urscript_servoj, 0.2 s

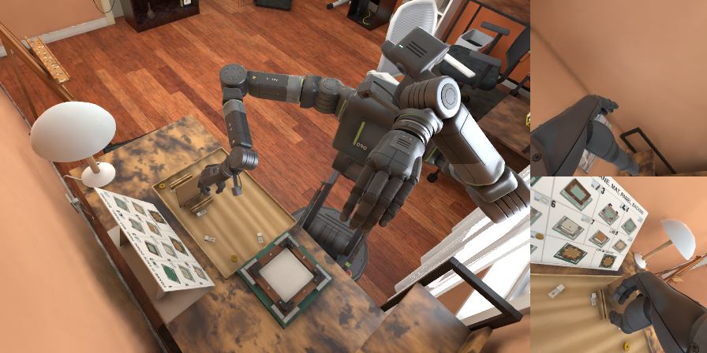R joints 87 69 -99 115 48 -93 102, 429 -406 174, -8 -6 -99, 58 -81 0, 18, tips 15 31 124, 24 64 125, 6 64 125, -10 40 66, -21 39 59. L joints 124 13 -66 71 49 -88 51, 569 38 710, 59 0 -81, -81 0 -59, 96, tips 15 12 123, 21 -106 124, 4 -106 125, -13 -107 122, -28 -104 102. Torso joints 320. Base. Camera 893 35 1145, -53 -27 -81, -56 82 8
servoj([1.5260, 1.1970, -1.7232, 2.0061, 0.8441, -1.6190, 1.7766]) # right
rq_move(207) # right
set_thumb([0.015, 0.031, 0.124]) # right
set_index([0.024, 0.064, 0.125]) # right
set_middle([0.006, 0.064, 0.125]) # right
set_ring([-0.010, 0.040, 0.066]) # right
set_little([-0.021, 0.039, 0.059]) # right
servoj([2.1582, 0.2273, -1.1569, 1.2473, 0.8539, -1.5321, 0.8856]) # left
rq_move(0) # left
set_thumb([0.015, 0.012, 0.123]) # left
set_index([0.021, -0.106, 0.124]) # left
set_middle([0.004, -0.106, 0.125]) # left
set_ring([-0.013, -0.107, 0.122]) # left
set_little([-0.028, -0.104, 0.102]) # left
set_torso([0.320])
set_base([0.000, 0.000, 0.0000])

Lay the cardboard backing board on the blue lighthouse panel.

servoj([1.5286, 1.1720, -1.7155, 1.9067, 0.8947, -1.6883, 1.8436]) # right
set_thumb([0.015, 0.030, 0.124]) # right
set_index([0.024, 0.063, 0.125]) # right
set_middle([0.007, 0.063, 0.125]) # right
set_ring([-0.010, 0.040, 0.067]) # right
